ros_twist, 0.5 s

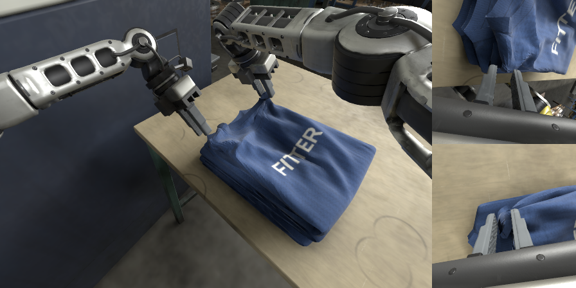R 604 -139 922, 8 -52 -85, -64 -68 35, 22. L 460 33 917, -27 -56 -78, -53 -59 60, 22. Base. Head 0 49. Camera 118 0 1255, 66 0 -75, 0 -100 0

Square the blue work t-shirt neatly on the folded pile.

right_twist: {linear: {x: -0.077, y: 0.002, z: 0.082}, angular: {x: 0.06, y: -0.16, z: 0.01}}
right_gripper: {position: 0.022}
left_twist: {linear: {x: 0.020, y: 0.034, z: 0.090}, angular: {x: 0.00, y: -0.13, z: 0.05}}
left_gripper: {position: 0.022}
cmd_vel: {linear: {x: 0.000, y: 0.000}, angular: {z: 0.000}}
head: {pan: 0.00, tilt: 0.00}
